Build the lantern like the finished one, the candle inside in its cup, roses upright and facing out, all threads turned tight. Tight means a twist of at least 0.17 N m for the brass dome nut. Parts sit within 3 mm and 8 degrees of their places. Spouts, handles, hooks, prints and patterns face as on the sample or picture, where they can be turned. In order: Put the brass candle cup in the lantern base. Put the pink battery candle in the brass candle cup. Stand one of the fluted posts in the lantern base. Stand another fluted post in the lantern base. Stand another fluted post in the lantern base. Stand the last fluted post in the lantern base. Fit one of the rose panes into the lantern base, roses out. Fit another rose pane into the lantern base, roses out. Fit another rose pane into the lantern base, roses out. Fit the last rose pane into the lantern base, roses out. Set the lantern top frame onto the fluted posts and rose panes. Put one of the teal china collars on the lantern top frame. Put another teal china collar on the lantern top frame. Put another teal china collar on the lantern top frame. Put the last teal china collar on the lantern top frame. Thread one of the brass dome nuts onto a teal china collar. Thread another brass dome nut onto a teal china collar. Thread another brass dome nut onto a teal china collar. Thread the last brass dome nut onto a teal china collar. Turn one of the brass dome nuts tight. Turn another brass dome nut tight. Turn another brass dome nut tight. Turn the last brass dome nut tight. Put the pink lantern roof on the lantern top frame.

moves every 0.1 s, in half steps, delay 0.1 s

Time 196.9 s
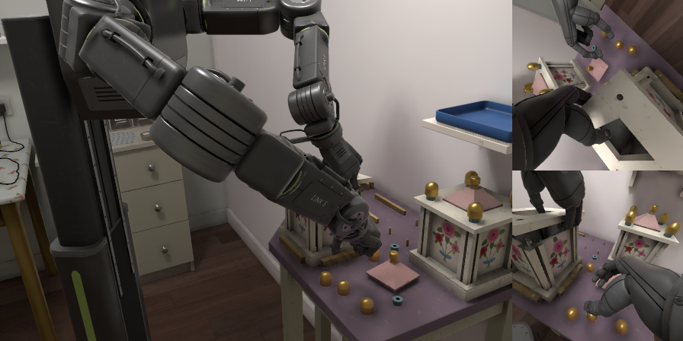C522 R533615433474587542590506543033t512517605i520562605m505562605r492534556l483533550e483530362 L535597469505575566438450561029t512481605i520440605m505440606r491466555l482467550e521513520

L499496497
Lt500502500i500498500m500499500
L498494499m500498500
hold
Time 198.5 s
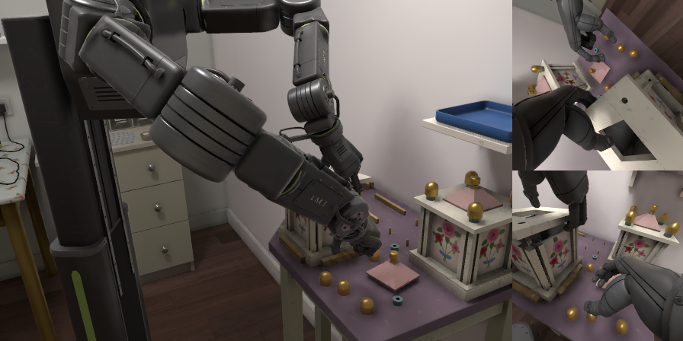C522 R533615433474587542590506543033t512517605i520562605m505562605r492534556l483533550e483531362 L535595467505575566438451561050t512492604i520429605m505429605r491466555l482467550e521511517

hold
L498498499496502499500t501505500i500495500m500495500
L499498494490504501500t501507500i500493500m500493500
L502500489479506503500t500506500i500494500
L503500485469510504500
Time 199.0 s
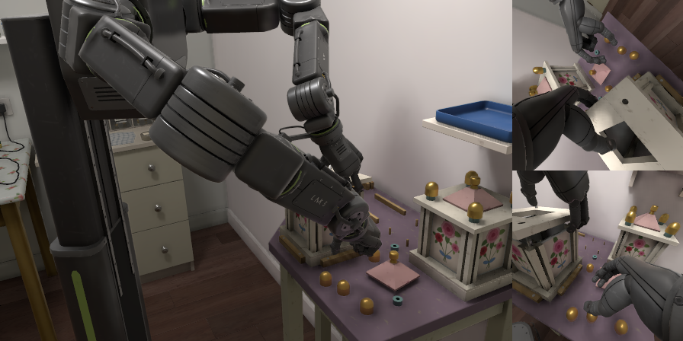C522 R533615433474587542590506543033t512517605i520562605m505562605r492534556l483533550e483531362 L535595466506577563439452564062t513498604i520423605m505423605r491466555l482467550e521511518

L502500489461512505500
L498496496456514505500e499528585
L495494504455514504500
L495492508453514503500
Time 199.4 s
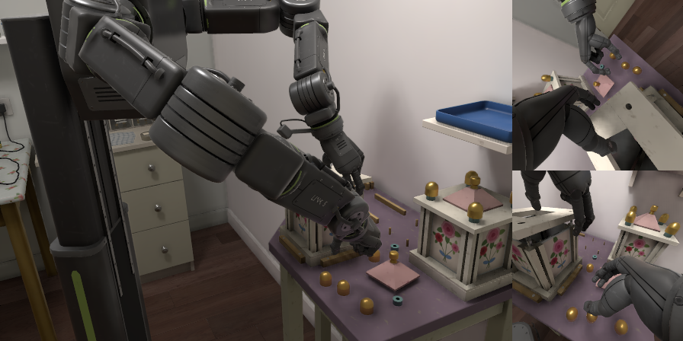C522 R533615433474587542590506543033t512517605i520562605m505562605r492534556l483533550e483531362 L535595463507589545445466576066t512500604i520422605m505421605r491466555l482467550e521513527

L492494512452514504500
L492494512453514505500
L492496512453514505500
L493496510453514505500
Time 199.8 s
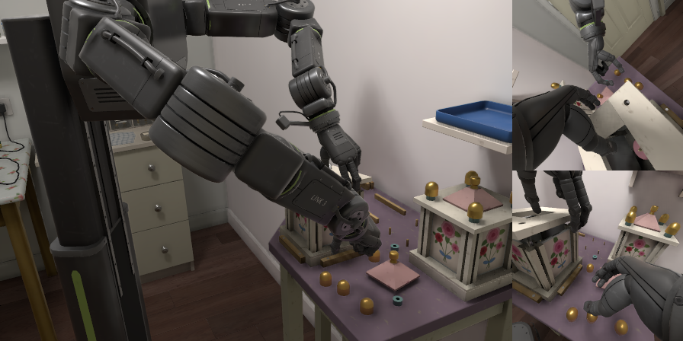C522 R533615433474587542590506543033t512517605i520562605m505562605r492534556l483533550e483531361 L535595464507598519453487587066t512500604i520422605m505421605r491466555l482467550e519518543

L492500512453514505500
L493500510458512506500
L495500508466508504500
L496500507475506502500
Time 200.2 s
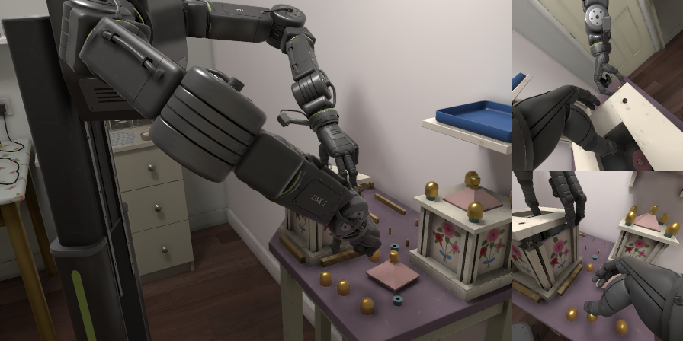C522 R533615433474587542590506543033t512517605i520562605m505562605r492534556l483533550e483531361 L534595464505600493459508591066t512500604i520422605m505421605r491466555l482467550e514523556

hold
hold
hold
hold
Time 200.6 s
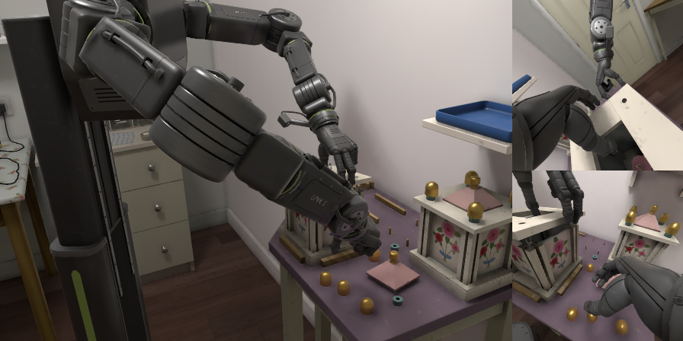C522 R533615433474587542590506543033t512517605i520562605m505562605r492534556l483533550e483531361 L534595464504599484461516591066t512500604i520422605m505421605r491466555l482467550e512526560

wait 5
L497500498
Lt500496500i500503500m500503500
Lt500491500i500508500m500508500
Lt500487500i500512500m500512500
Lt500498500i500501500m500502500
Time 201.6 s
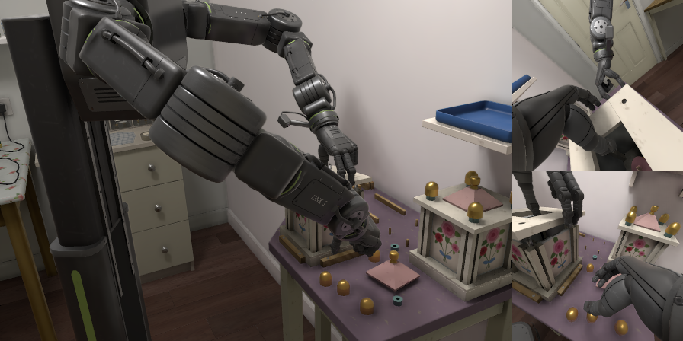C522 R533615433474587542590506543033t512517605i520562605m505562605r492534556l483533550e483531361 L534595464504599484461516591059t512496604i520425605m505425605r491466555l482467550e512526560

Lt500494500i500502500m500502500r500500499l500500499
Lt500499500i500502500m500503500r501500500l500500501
Lt500496500i500505500m500505500r500500501l500500501
Lt500497500i500505500m500505500r500500501
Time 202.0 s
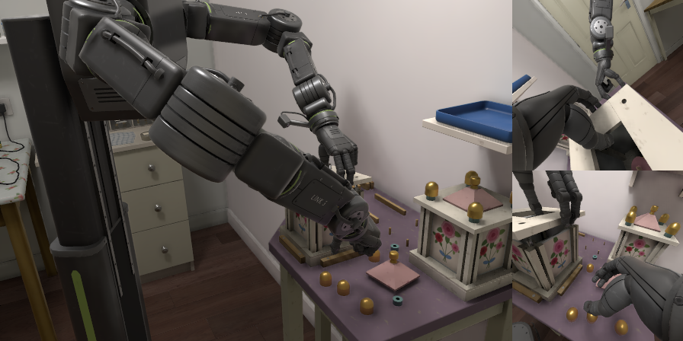C522 R533615433474587542590506543033t512517605i520562605m505562605r492534556l483533550e483531361 L533595464504599484461516591045t512489604i520431605m505431606r492466555l482467550e512526560

Lt500495500i500502500m500502500r500500499l500500499
Lt501490499i500503500m500504499r500500497l500500498
Lt501486498i499505499m500506498l501500498
Lr500500497l501500498
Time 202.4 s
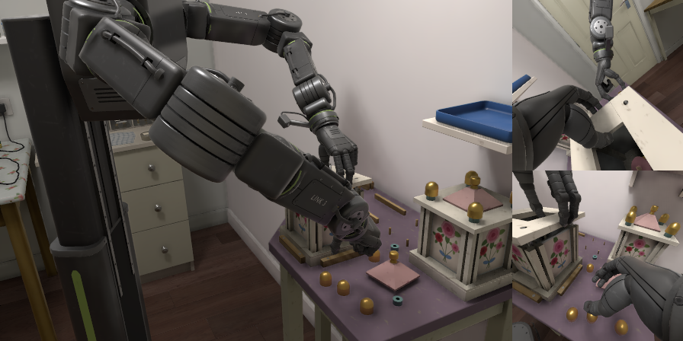C522 R533615433474587542590506543033t512517605i520562605m505562605r492534556l483533550e483531361 L533595464504599484461516591040t513487605i520434606m505434605r492466554l482467549e512526560

Lt501486498i499507499m500507498l501500498
Lt501487498r500500498
Lt501488498i500506499r500500498l500500498
Lm499506499r500500498l500500498
Lt501489498i500505499m499505499r500500498
L498500499502500501500t500490499i500504500r500500498l500499498
L498502499504500501500r500499498
